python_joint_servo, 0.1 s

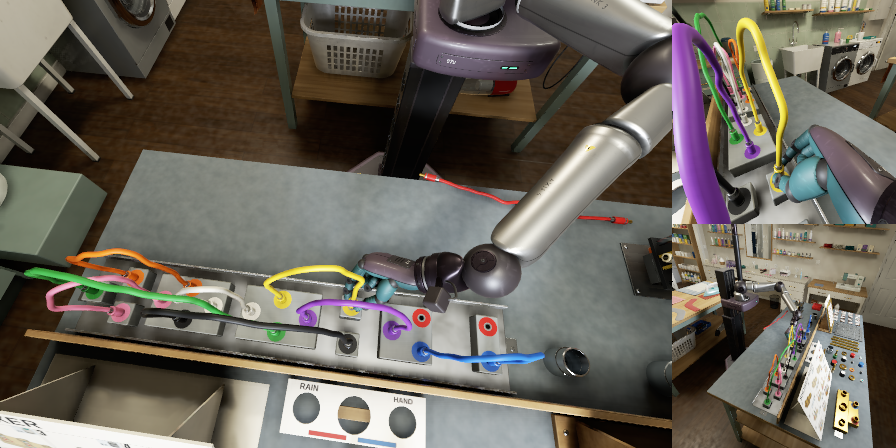R joints -36 90 -67 75 24 47 141, 640 -171 937, 49 -42 -76, -64 -77 0, 2, tips 16 35 124, 16 60 125, 6 45 63, -10 43 56, -22 42 51. Torso joints 803. Base. Camera 750 -195 1506, -41 -5 -91, -13 99 1
arm.servo_j([-0.627, 1.568, -1.164, 1.305, 0.426, 0.815, 2.462])
arm.gripper.move(0.002)
arm.move_thumb(0.016, 0.035, 0.124)
arm.move_index(0.016, 0.060, 0.125)
arm.move_middle(0.006, 0.045, 0.063)
arm.move_ring(-0.010, 0.043, 0.056)
arm.move_little(-0.022, 0.042, 0.051)
torso.move(0.803)
base.move(0.000, 0.000, 0.000)

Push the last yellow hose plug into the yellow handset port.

arm.servo_j([-0.628, 1.551, -1.167, 1.312, 0.422, 0.819, 2.450])
arm.gripper.move(0.000)
arm.move_thumb(0.019, 0.062, 0.113)
arm.move_index(0.021, 0.034, 0.113)
arm.move_ring(-0.010, 0.044, 0.056)
